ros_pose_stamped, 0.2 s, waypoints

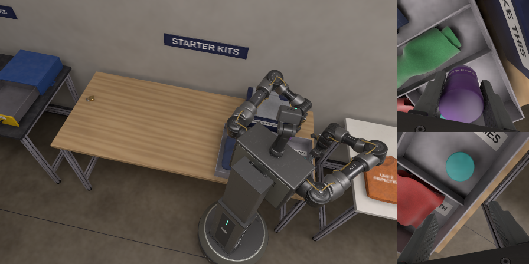R 468 -103 154, 0 0 -100, 100 -9 0, 68. L 488 108 162, 0 0 -100, 100 -9 0, 45. Base. Camera -744 -240 1681, 42 40 -81, 74 -67 5
right_pose: {position: {x: 0.4683, y: -0.1034, z: 0.1540}, orientation: {x: 0.737, y: 0.676, z: 0.001, w: 0.001}}
right_gripper: {position: 0.0678}
left_pose: {position: {x: 0.4881, y: 0.1081, z: 0.1619}, orientation: {x: 0.738, y: 0.675, z: -0.001, w: 0.000}}
left_gripper: {position: 0.0446}
base: {forward: 0.0000, left: 0.0000, turn_left: 0.000}

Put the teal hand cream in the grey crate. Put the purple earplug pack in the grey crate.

right_pose: {position: {x: 0.4628, y: -0.1419, z: 0.1639}, orientation: {x: 0.737, y: 0.676, z: -0.002, w: 0.000}}
left_pose: {position: {x: 0.5040, y: 0.0816, z: 0.1517}, orientation: {x: 0.738, y: 0.675, z: -0.001, w: 0.002}}
left_gripper: {position: 0.0401}
